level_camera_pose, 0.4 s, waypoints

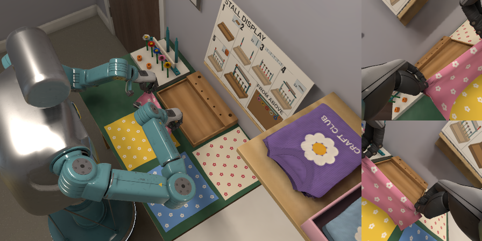R -16 1227 700, 0 100 1, 85 0 52, 0, tips 14 44 122, 22 47 125, 3 46 125. L -116 1228 868, 0 100 1, -85 0 -52, 0, tips 20 -49 122, 22 -62 124, 5 -45 123. Base. Camera 1399, 1 86 51, 100 -2 0
R496807425500600501585500552000t500500500i500500500m500500500 L471807467500600501415500448000t500500500i500500500m500500500 B500500500

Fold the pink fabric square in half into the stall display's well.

Rt505529484i496478487m502489493 Lt500475485i499517494m501507496
